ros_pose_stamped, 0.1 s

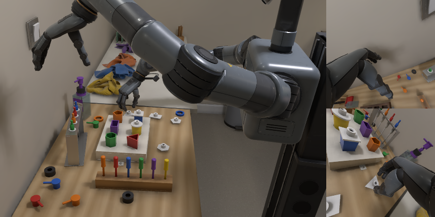R 593 -356 51, 0 0 -100, 72 69 0, 33, tips 17 22 123, 26 72 124, 6 72 125, -13 40 66. L 639 200 462, 0 0 -100, -94 -34 0, 96, tips 17 13 122, 29 -106 123, 6 -107 125, -18 -107 121. Base. Camera 278 961 764, 10 -88 -47, -99 -14 6
right_pose: {position: {x: 0.5931, y: -0.3556, z: 0.0506}, orientation: {x: 0.392, y: 0.920, z: -0.001, w: 0.002}}
right_gripper: {position: 0.0334}
right_thumb: {thumb_x: 0.0169, thumb_y: 0.0217, thumb_z: 0.1235}
right_index: {index_x: 0.0258, index_y: 0.0716, index_z: 0.1244}
right_middle: {middle_x: 0.0056, middle_y: 0.0715, middle_z: 0.1248}
right_ring: {ring_x: -0.0131, ring_y: 0.0400, ring_z: 0.0663}
left_pose: {position: {x: 0.6390, y: 0.2003, z: 0.4622}, orientation: {x: -0.819, y: 0.573, z: -0.002, w: 0.001}}
left_gripper: {position: 0.0960}
left_thumb: {thumb_x: 0.0169, thumb_y: 0.0126, thumb_z: 0.1220}
left_index: {index_x: 0.0291, index_y: -0.1060, index_z: 0.1235}
left_middle: {middle_x: 0.0056, middle_y: -0.1069, middle_z: 0.1246}
left_ring: {ring_x: -0.0180, ring_y: -0.1070, ring_z: 0.1210}
base: {forward: 0.0000, left: 0.0000, turn_left: 0.000}

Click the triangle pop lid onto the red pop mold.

right_pose: {position: {x: 0.5933, y: -0.3557, z: 0.0369}, orientation: {x: 0.393, y: 0.920, z: -0.001, w: 0.002}}
right_gripper: {position: 0.0255}
right_thumb: {thumb_x: 0.0169, thumb_y: 0.0253, thumb_z: 0.1235}
right_index: {index_x: 0.0258, index_y: 0.0676, index_z: 0.1244}
right_middle: {middle_x: 0.0056, middle_y: 0.0665, middle_z: 0.1248}
right_ring: {ring_x: -0.0133, ring_y: 0.0404, ring_z: 0.0659}
left_pose: {position: {x: 0.6389, y: 0.2003, z: 0.4622}, orientation: {x: -0.819, y: 0.573, z: -0.002, w: 0.001}}
base: {forward: 0.0001, left: 0.0000, turn_left: 0.000}
